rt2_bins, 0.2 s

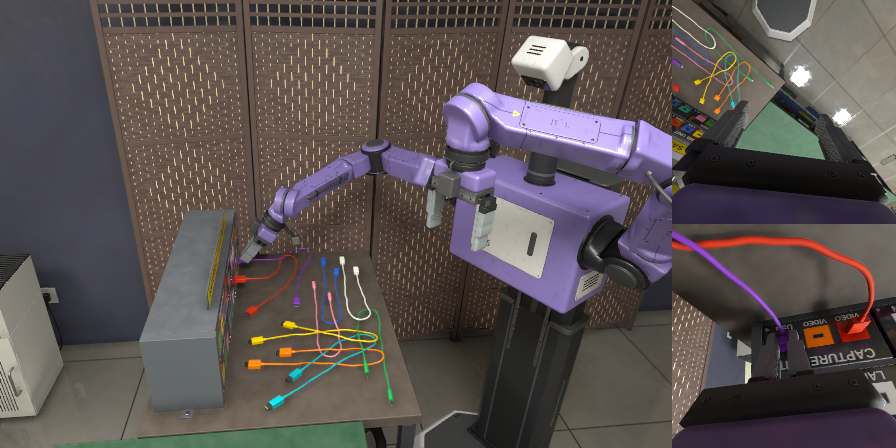R 504 -594 62, 52 -30 -80, 50 86 0, 16. L 414 77 410, 0 0 -100, 0 100 0, 94. Camera 1050 576 821, -53 -71 -46, -81 59 1

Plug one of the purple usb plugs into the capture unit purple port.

0 133 125 126 125 121 128 255 125 130 129 128 127 128 0
